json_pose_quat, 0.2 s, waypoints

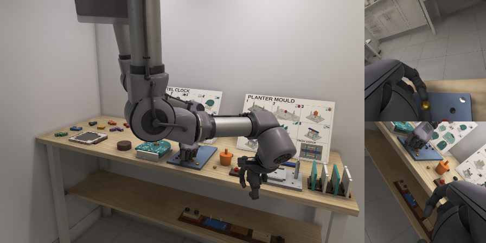R 358 -156 85, -1 2 -100, 30 95 2, 20, tips 15 22 108, 23 71 110, 5 43 74, -11 40 66, -27 38 59. L 297 252 7, -14 7 -99, 19 98 4, 5, tips 16 -33 107, 22 -61 107, 5 -44 67, -11 -40 59, -27 -38 54. Base. Camera -83 -730 511, 34 89 -28, 94 -35 2
{"right": {"position": [0.358, -0.156, 0.085], "rotation": [0.006, -0.151, -0.989, -0.009], "gripper": 0.020, "thumb": [0.015, 0.022, 0.108], "index": [0.023, 0.071, 0.110], "middle": [0.005, 0.043, 0.074], "ring": [-0.011, 0.040, 0.066], "little": [-0.027, 0.038, 0.059]}, "left": {"position": [0.297, 0.252, 0.007], "rotation": [0.072, -0.092, -0.993, -0.027], "gripper": 0.005, "thumb": [0.016, -0.033, 0.107], "index": [0.022, -0.061, 0.107], "middle": [0.005, -0.044, 0.067], "ring": [-0.011, -0.040, 0.059], "little": [-0.027, -0.038, 0.054]}, "base": [0.000, 0.000, 0.000]}

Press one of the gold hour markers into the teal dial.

{"right": {"middle": [0.005, 0.044, 0.073]}, "left": {"position": [0.295, 0.253, 0.016], "gripper": 0.003, "thumb": [0.016, -0.035, 0.107], "index": [0.022, -0.059, 0.108], "middle": [0.005, -0.045, 0.065], "ring": [-0.011, -0.041, 0.058], "little": [-0.027, -0.039, 0.052]}}
